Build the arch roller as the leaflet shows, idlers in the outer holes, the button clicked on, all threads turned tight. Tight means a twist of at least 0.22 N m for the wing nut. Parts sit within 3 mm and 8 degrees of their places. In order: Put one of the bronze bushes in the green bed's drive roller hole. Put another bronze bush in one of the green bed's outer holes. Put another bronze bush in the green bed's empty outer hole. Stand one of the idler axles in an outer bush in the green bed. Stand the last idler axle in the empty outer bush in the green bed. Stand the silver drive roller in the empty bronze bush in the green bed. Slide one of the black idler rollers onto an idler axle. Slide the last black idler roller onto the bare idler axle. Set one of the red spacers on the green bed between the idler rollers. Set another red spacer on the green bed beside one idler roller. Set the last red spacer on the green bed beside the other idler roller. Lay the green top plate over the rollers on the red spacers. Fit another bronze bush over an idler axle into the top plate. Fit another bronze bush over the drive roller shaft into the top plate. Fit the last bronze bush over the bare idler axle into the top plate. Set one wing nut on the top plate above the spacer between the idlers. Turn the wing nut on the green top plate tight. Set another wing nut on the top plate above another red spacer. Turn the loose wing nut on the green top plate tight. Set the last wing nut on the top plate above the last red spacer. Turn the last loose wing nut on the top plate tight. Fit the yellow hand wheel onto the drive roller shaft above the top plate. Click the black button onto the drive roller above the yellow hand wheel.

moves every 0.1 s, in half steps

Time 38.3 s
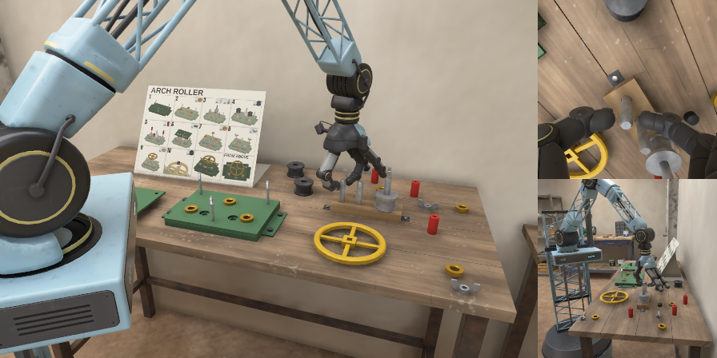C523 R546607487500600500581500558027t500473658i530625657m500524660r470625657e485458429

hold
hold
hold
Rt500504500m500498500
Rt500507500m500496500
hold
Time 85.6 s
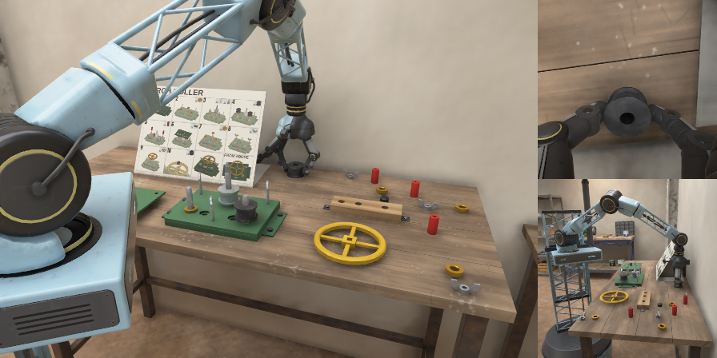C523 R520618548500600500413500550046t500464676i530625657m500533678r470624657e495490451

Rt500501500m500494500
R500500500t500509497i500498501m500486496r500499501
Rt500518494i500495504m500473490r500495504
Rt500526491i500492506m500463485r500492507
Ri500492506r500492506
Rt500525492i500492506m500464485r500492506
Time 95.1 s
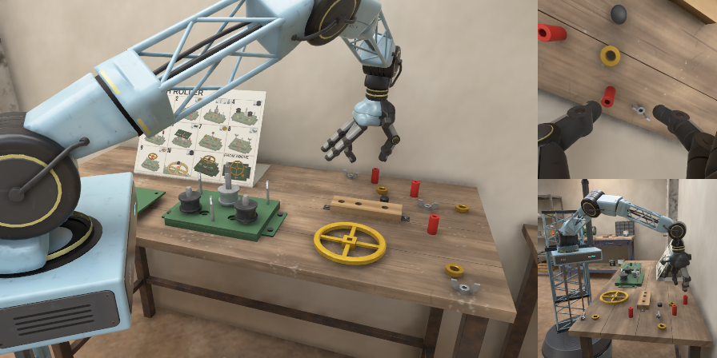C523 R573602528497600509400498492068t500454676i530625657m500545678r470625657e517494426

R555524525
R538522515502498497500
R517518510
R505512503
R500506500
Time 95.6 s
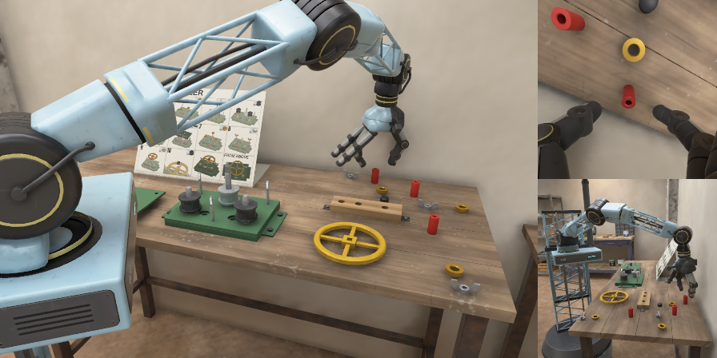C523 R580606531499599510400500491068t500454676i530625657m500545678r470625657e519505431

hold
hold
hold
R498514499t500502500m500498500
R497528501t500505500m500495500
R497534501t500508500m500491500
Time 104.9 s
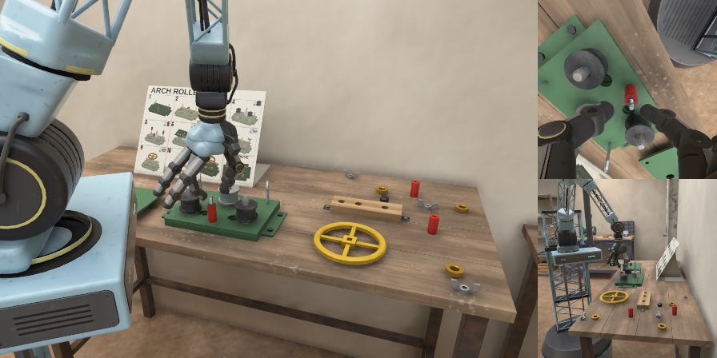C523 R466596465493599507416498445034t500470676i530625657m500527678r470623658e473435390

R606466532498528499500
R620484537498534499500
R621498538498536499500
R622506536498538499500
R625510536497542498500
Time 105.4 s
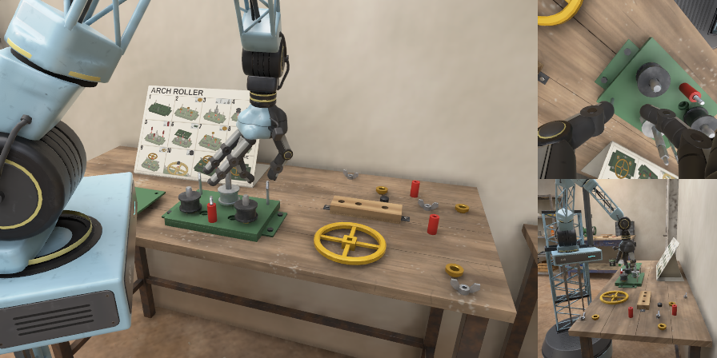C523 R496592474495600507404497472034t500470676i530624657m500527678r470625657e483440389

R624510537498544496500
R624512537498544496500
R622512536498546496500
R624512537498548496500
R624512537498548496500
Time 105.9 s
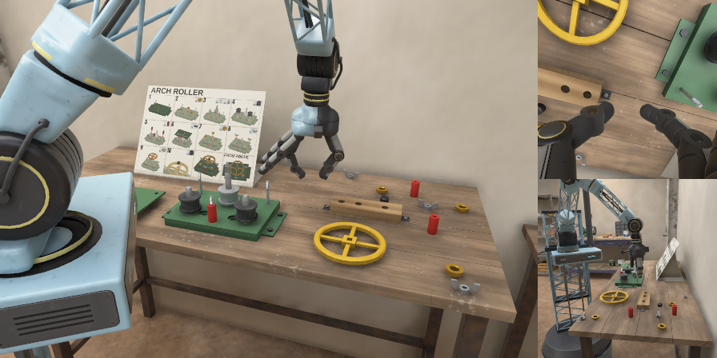C523 R529595484498600505401498513034t500470676i530624657m500527678r470625657e495451398

R624512537497546498500
R624512537498546499500
R624512537498546499500
R622512536497546498500
R621512538497542498500
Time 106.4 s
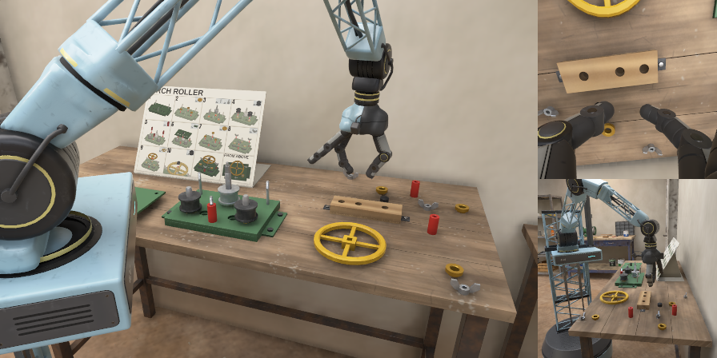C523 R561598494499600502415498552034t500470676i530624657m500527678r470625657e507467410

R624514537499540497500
R621514535499538497500
R613516533498534499500
R599516532498526499500
R585518524499520497500
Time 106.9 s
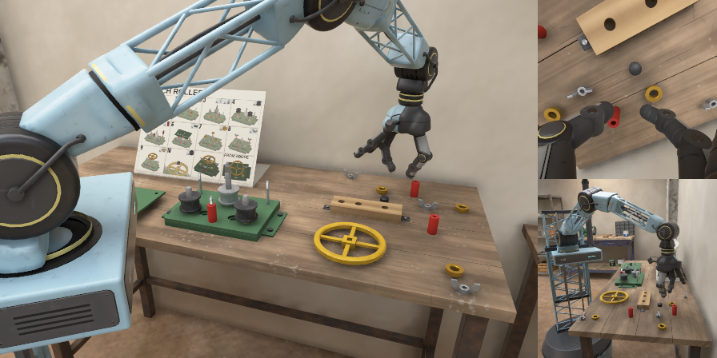C523 R591601503499600500435499576034t500470676i530624657m500527678r470625657e518492423

R567518520499516497500
R547518515499512497500
R529520510
R512516503
R504510500
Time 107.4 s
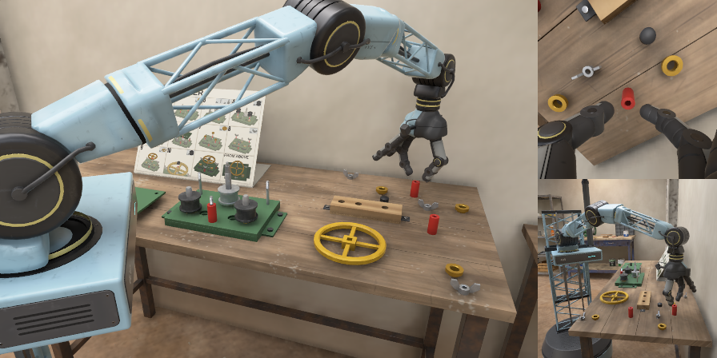C523 R602606506499600500442500582034t500470676i530624657m500527678r470625657e521507430

hold
hold
hold
R497514501
R497528501
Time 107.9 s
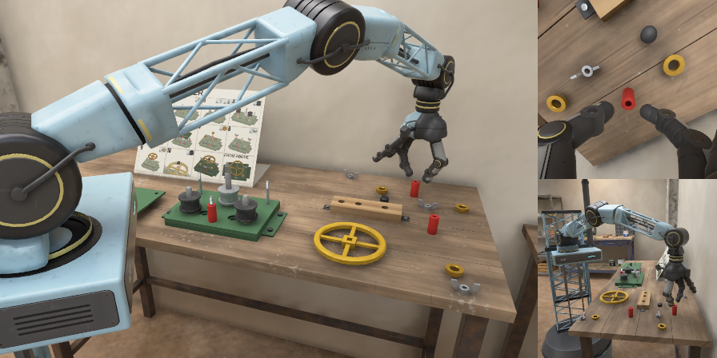C523 R602607507500600500442500582034t500470676i530624657m500527678r470625657e521508430

R499534502
R500528500
R500520500
R500512500
R500506500
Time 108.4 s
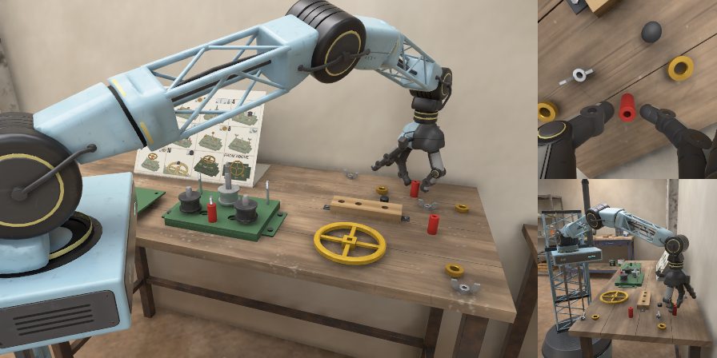C523 R602614507500600500442500582034t500470676i530624657m500527678r470625657e522511431

hold
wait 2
Rt500504500m500496500
Rt500505500m500495500
Rt500505500m500495500
Rt500505500m500495500
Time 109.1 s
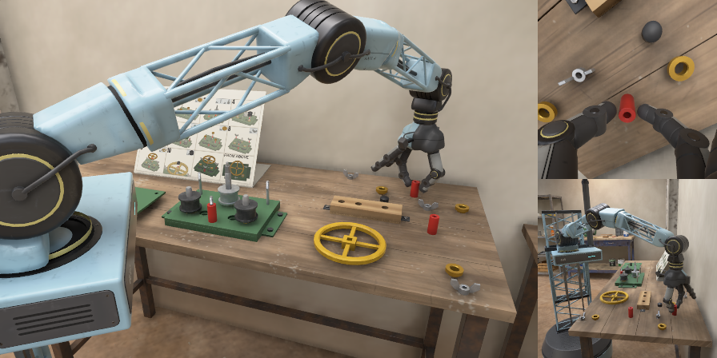C523 R602614507500600500442500582026t500474676i530624657m500523678r470625657e522511431

Rt500505500m500495500
Rt500505500m500495500
Rt500505500m500495500
Rt500503499m500495498
Rt500508497i500497503m500487495r500496503
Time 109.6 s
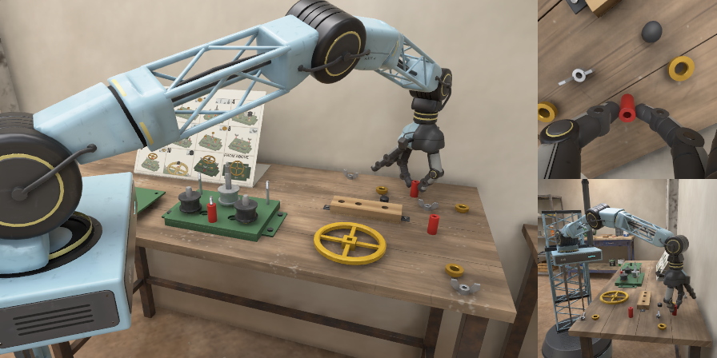C523 R602614507500600500442500582018t500478676i530624657m500519679r470625657e522511431

Rt500513495i500493506m500479491r500493506
Rt500514494i500490508m500478490r500493506
Rt500515494m500478490r500492506
Ri500492506m500478491r500492506
Rt500514495i500492505r500492506
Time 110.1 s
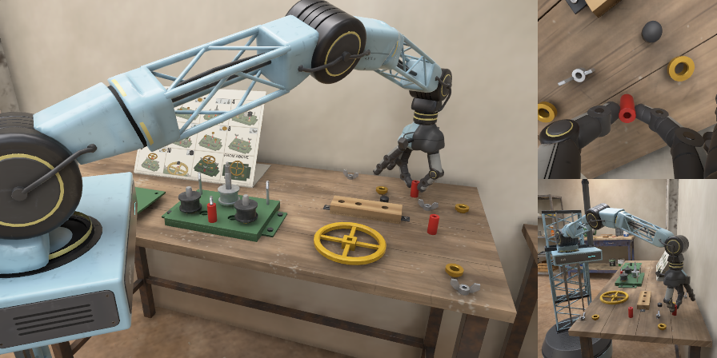C523 R602614507500600500442500582015t500479675i530614666m500518678r470614665e522511431

Ri500492505r500492505
R494490499i500492505r500492505
R486476496i500492505r500493504
R467466493i500492504r500492504
R440464488
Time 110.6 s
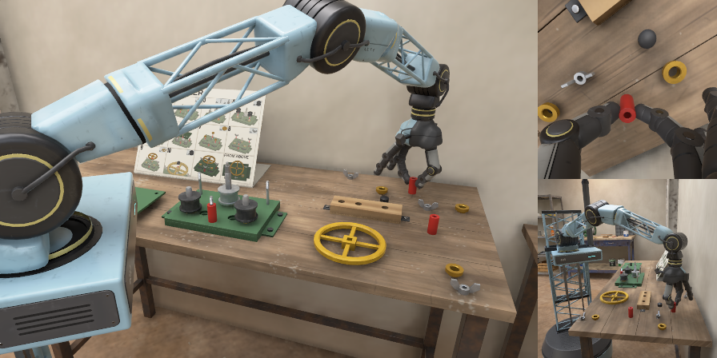C523 R599611506500600500442500582015t500479675i530602673m500518678r470603672e520505429

R412466484i500496502r500494503
R396464479i500496502r500494503
R386464478
R377464477
R372464477
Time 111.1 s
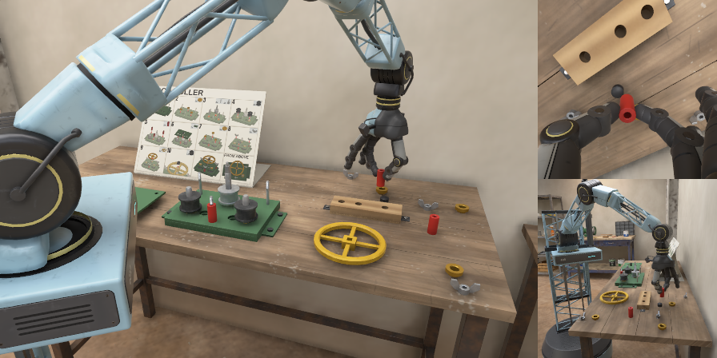C523 R572602501501600500442500582015t500479675i530596676m500518678r470595676e509476421

R371466476
R369468475
R369468475
R369466475
R369468475
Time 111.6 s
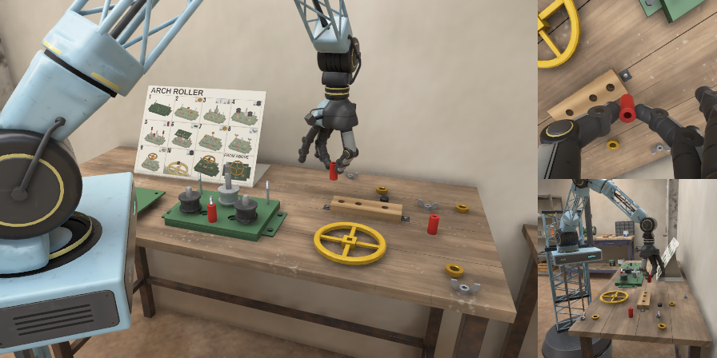C523 R538593494501600500443500582015t500479675i530596676m500518678r470595676e490453414

R371470476
R372472477
R383476478
R400482481
R418488485
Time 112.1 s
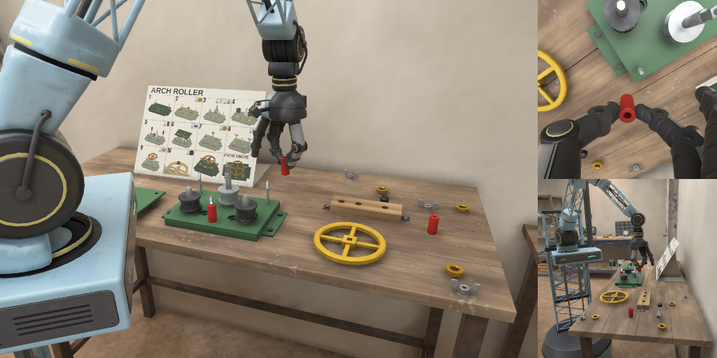C523 R506587487501600500443501582015t500479675i530596676m500518678r470595676e472439409

R439496490
R459502495
R483510497
R497510498
hold
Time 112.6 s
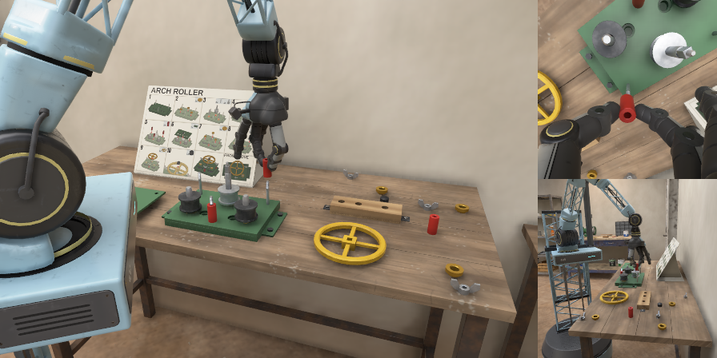C523 R497588485500600500443500582015t500479675i530596676m500518678r470595676e468437408

hold
R500500500
hold
hold
R500508500503500502500
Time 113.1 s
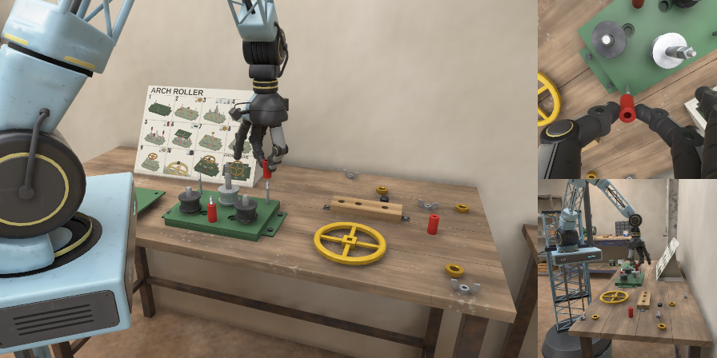C523 R497588486500600500443500582015t500479675i530596676m500518678r470595676e468437408

R500516500507500504500
R500518500
R500516500
R499524502
R500536500
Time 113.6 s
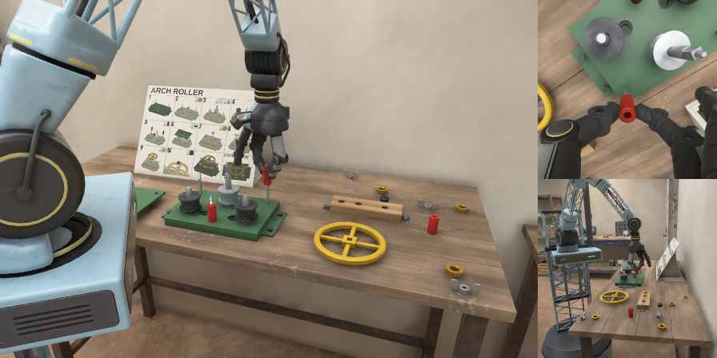C523 R497594486498600502443497582015t500479675i530596676m500518678r470595676e471439409

R500548500
R500552500
R500548500
R500542500
R500528500
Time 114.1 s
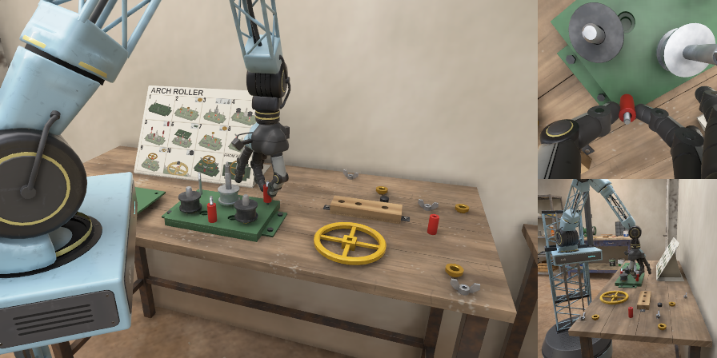C523 R497607486498600502443497582015t500479675i530596676m500518678r470595676e477445416

R498516499
R498506499
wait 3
R500500500t500510496i500499500m500483493
Rt500504499m500494498
Rt500499500i500501500m500501500
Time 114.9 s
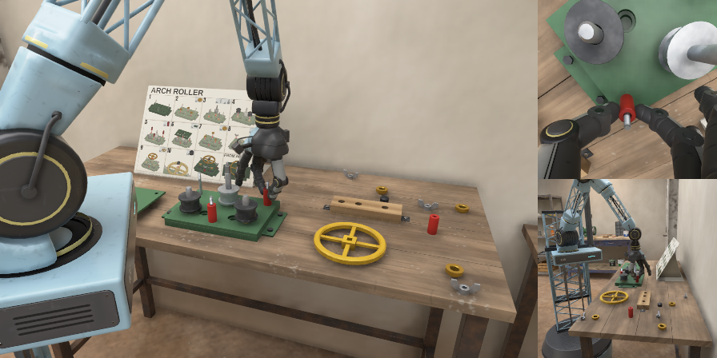C523 R497608486498600502443497582016t500479675i530595676m500518678r470595676e477446418

Ri500501500
Rt500499500
Rt500499500m500501500
Rt500497500m500503500
Rt500493500i500509495m500508500r500510495
Rt500492500i500517490r500517491
Rt500495500i500517490r500517490
Rt500498500i500516489m500502500r500516489
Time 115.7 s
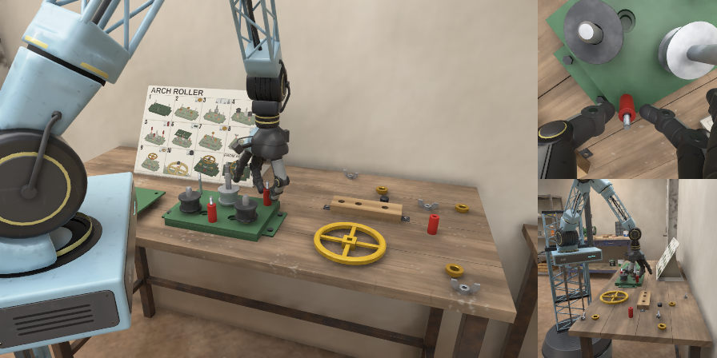C523 R497608486498600502443497582033t500470676i530609669m500527678r470609669e477446418

Ri500514490r500513490
R500496500i500511491r500511491
R500482500r500507494
R501464498r500504496
R507442495500502500500
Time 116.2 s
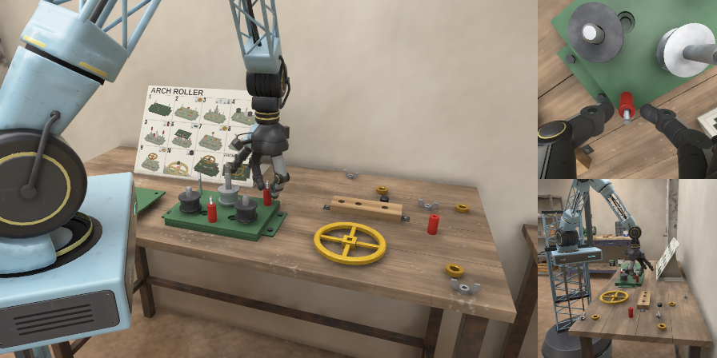C523 R497605486498600503443497582034t500470676i530624658m500528678r470623658e476444416

R520430493500508500500
R554438483500520500500
R589456473500534500500r500501500
R612480466500546500500
R621500464497552501500
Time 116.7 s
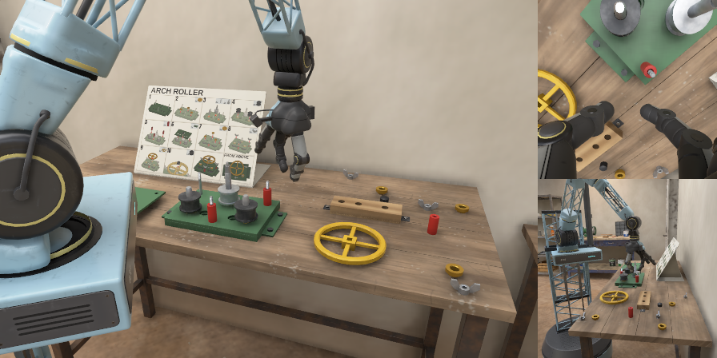C523 R514592481499600503463497593034t500470676i530624657m500528678r470626656e475440407

R622512462498556499500
R623514463498560499500
R622514462500562500500
R621516464500564500500
R621516464498564499500
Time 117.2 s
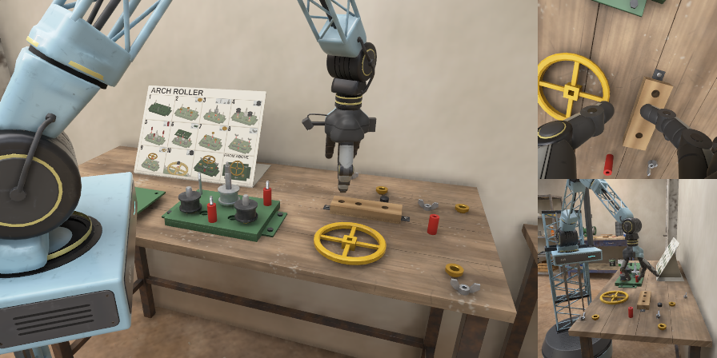C523 R543595472499600502512498599034t500470676i530624657m500528678r470625657e487448408

R620516465499562497500
R621516464499560497500
R622516462498558499500
R615516465498554499500
R609518468501546498500
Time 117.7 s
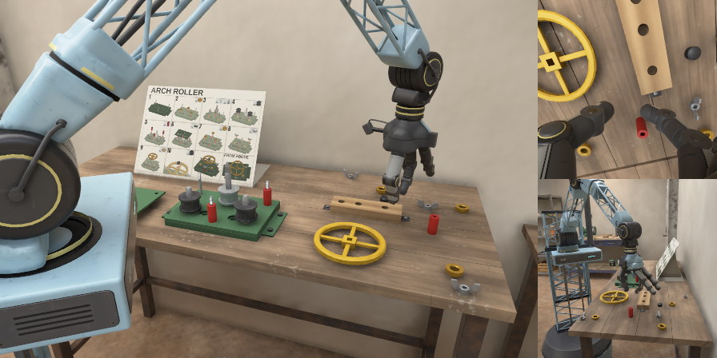C523 R578599462499600500567500575034t500470676i530624657m500528678r470625657e500460411

R590518472501534498500
R574518476501526498500
R550520485499518497500
R533520491499510497500
R516518496
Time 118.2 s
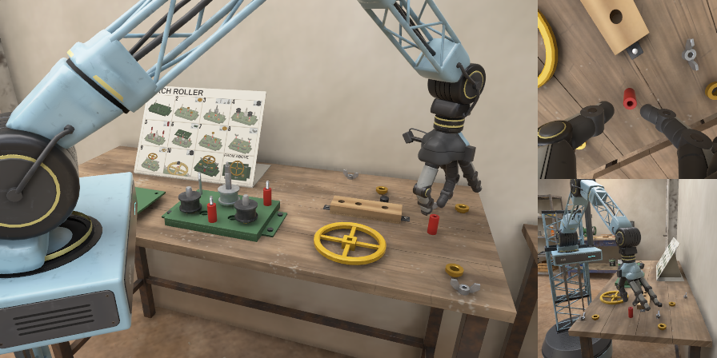C523 R595605456500600500582500558034t500470676i530624657m500528678r470625657e509471412

R505512499
R498506499500500500500
R497502501
hold
R500500500
R500502500
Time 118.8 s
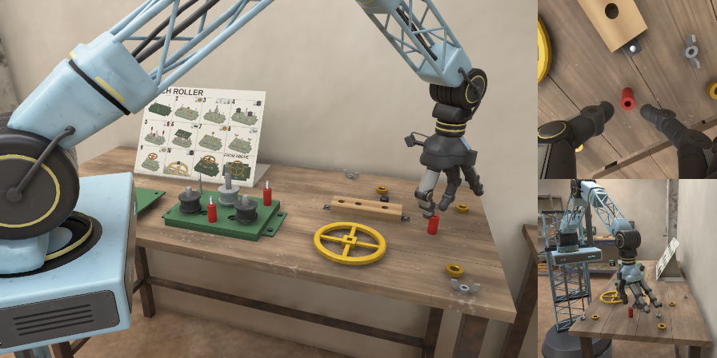C523 R596606456500600500582500557034t500470676i530624657m500528678r470625657e510472412

R502514501
R501526503
R501532503
R499528502
R500520500
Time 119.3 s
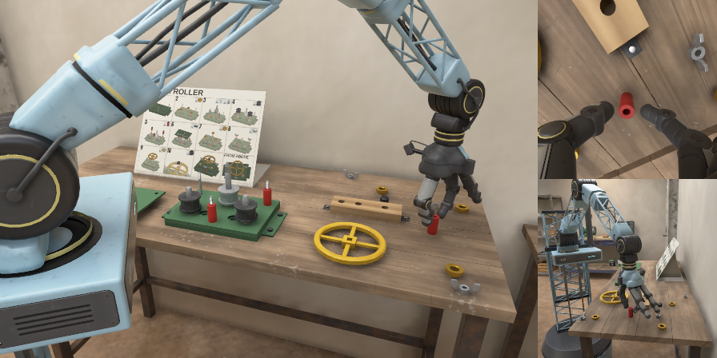C523 R596612457500600500582500557034t500470676i530624657m500528678r470625657e512476414

R500512500
R500506500
hold
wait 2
Rt500504500m500496500
Rt500505500m500494500
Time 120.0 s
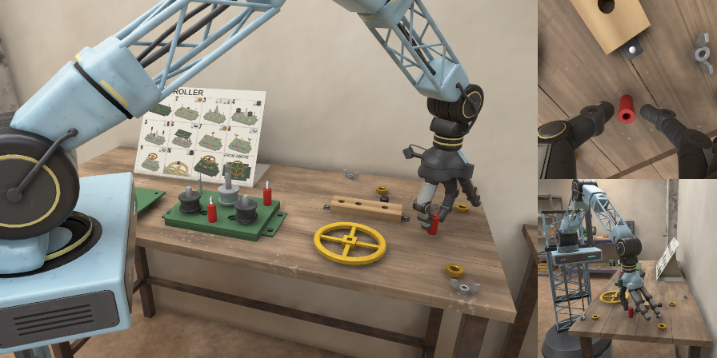C523 R596614457500600500582500557033t500471676i530624657m500527678r470625657e513477414

Rt500505500
Rt500505500m500494500
Rt500505500m500494500
Rt500505500m500494500
Rt500501500m500494500
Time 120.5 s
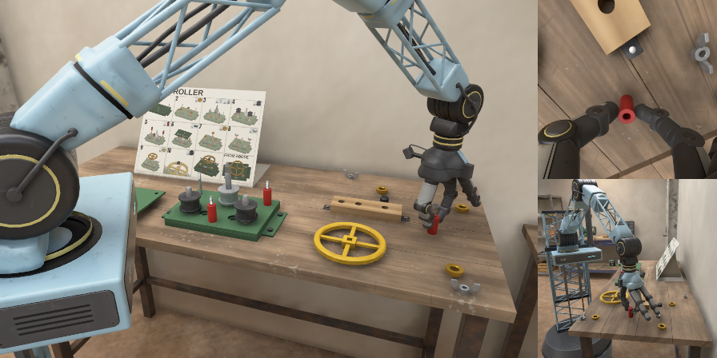C523 R596614457500600500582500557019t500477676i530624657m500519679r470625657e513477414

Rt500503499m500494498
Rt500509497i500495505m500486494r500496503
Rt500515494i500493506m500480490r500492507
Rt500516494i500493506m500479490r500492507
Rt500516494i500492506m500479491r500492506
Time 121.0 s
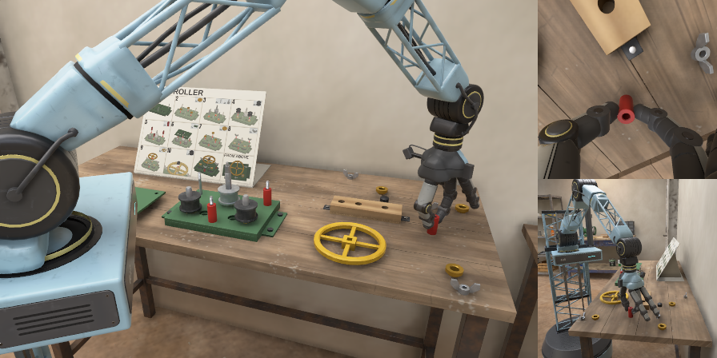C523 R596614457500600500582500557015t500478676i530618662m500517678r470619662e513477414

Ri500492506r500492506
Ri500492506r500492505
Ri500492505r500492505
R498490499i500492505m500478490r500492505
R495474501i500493504r500492505
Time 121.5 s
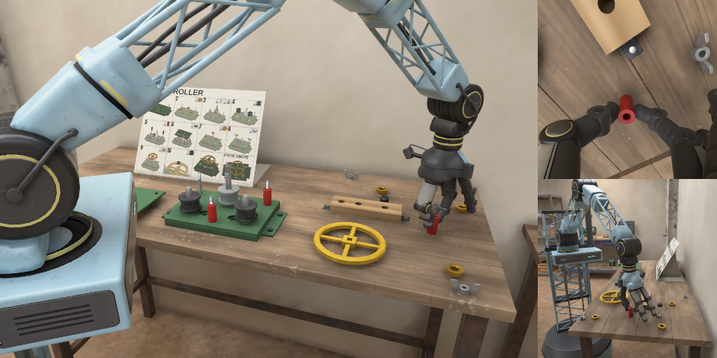C523 R596614457500600500582500557015t500478676i530607670m500517678r470607670e512476414

R477460508i500493504r500492504
R450454515
R423454525i500495502r500496502
R400458532i500496502r500496502
R387464536
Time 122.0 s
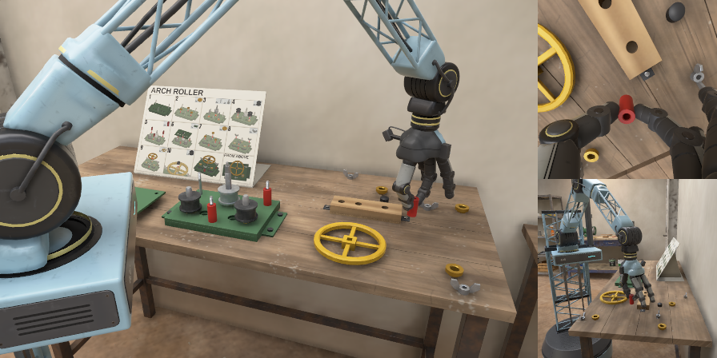C523 R581603461501600500582499557015t500478676i530599675m500517678r470598675e501463414

R378466538i500496502
R376468539
R377472540
R377474540
R376474539
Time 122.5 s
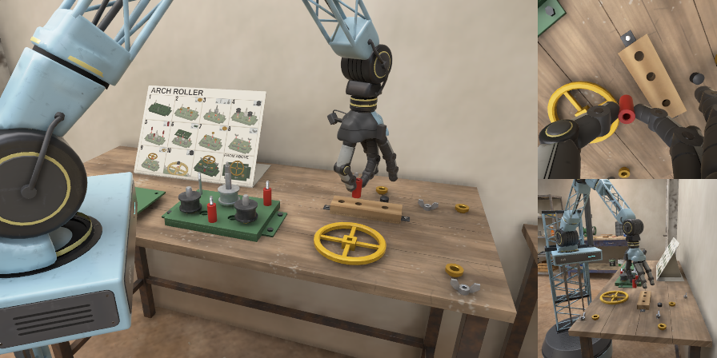C523 R549595472501600500582499557015t500478676i530595676m500517678r470596676e481448417

R376474539
R377474540
R377474540
R377472540
R376472539
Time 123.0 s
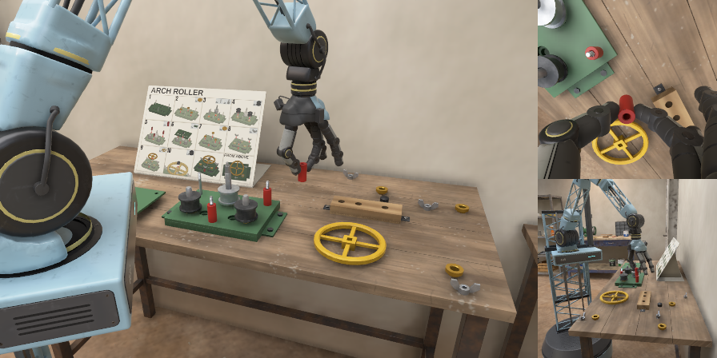C523 R516588482501600500582499557015t500478676i530595677m500517678r470596676e462439417

R376474539
R377474540
R377474540
R377476540
R376478539
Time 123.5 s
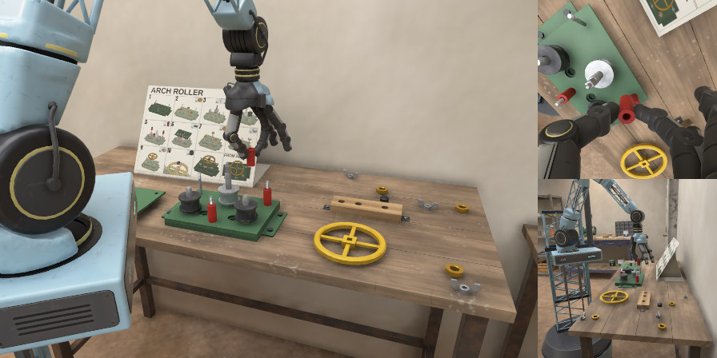C523 R483582492501600500582499557015t500478676i530595677m500517678r470596676e446433417

R378482538
R381490537
R395504534502498501500
R414518529
R442530520
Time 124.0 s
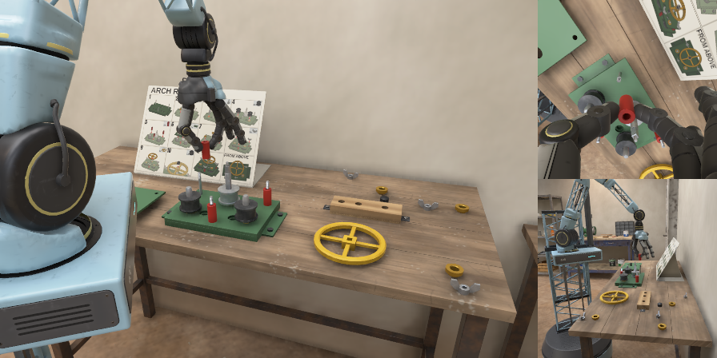C523 R454581502501600500582499558015t500478676i530595677m500517678r470596676e436432419

R469534510
R489532503
R498520499
R499512497
hold
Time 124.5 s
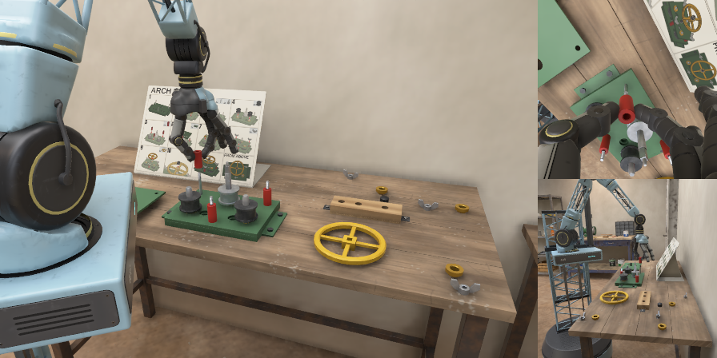C523 R450588503500600500582500558015t500478676i530595677m500517678r470596676e436434424

R500500500
hold
hold
R499508497501500498500e488502505
R498518496503500495500e485502510
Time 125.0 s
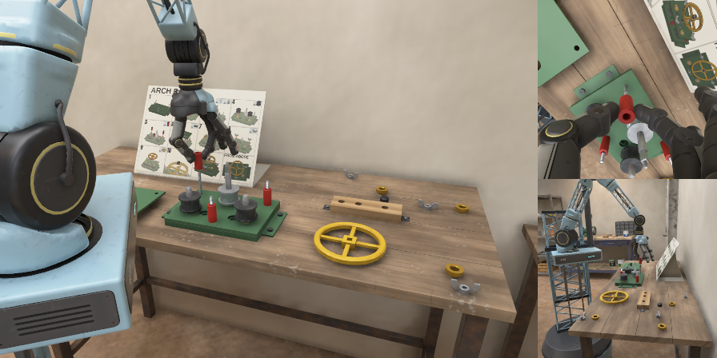C523 R450590503501600501582499558015t500478676i530595677m500517678r470596676e435435425

R497520498
R500518500
R503524499
R500536500
R498548499
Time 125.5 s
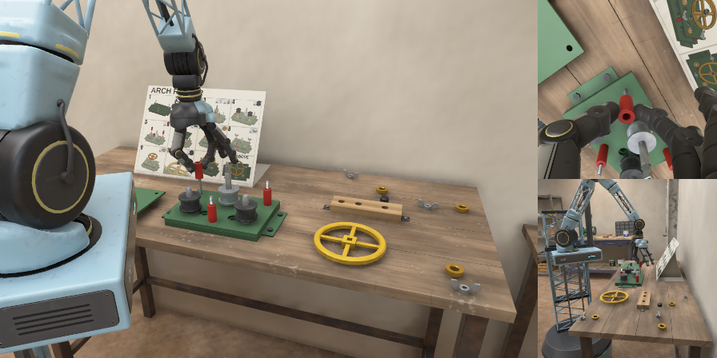C523 R450597503503600501582497558015t500478676i530595677m500517678r470596676e435437429

R500552500
R500548500
R500542500
R498530499
R498516499
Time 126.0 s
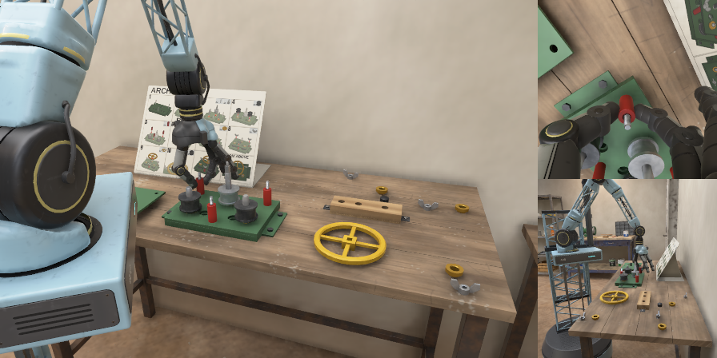C523 R450608503503600501581497558015t500479676i530595677m500517678r470596676e437442438

R500506500
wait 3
Rt500508498m500489496
Rt500499500m500499500
Rm500501500
Rt500499500
Rt500499500
Rt500499500m500500499
Rt500495500i500502499m500505500r500502499
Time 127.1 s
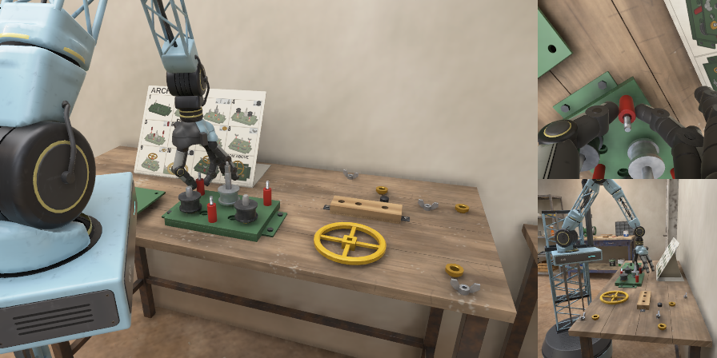C523 R450609503503600501581497558020t500476676i530595677m500520678r470596676e437443439

Rt500491499i500515491m500510499r500515492
Rt500493500i500517491m500509500r500521487
Rt500497500i500517490m500505500r500520487
Ri500516489m500501500r500514490
Ri500511491r500510492
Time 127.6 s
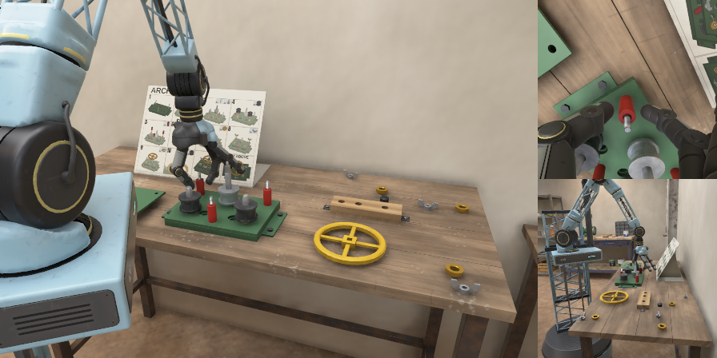C523 R450609503503600501581497558035t500470676i530617663m500528678r470620661e437443439

R501490498i500509492
R499474497i500505495r500503497
R497454498500498500500r500504496
R489436498500492500500
R470434496500478500500
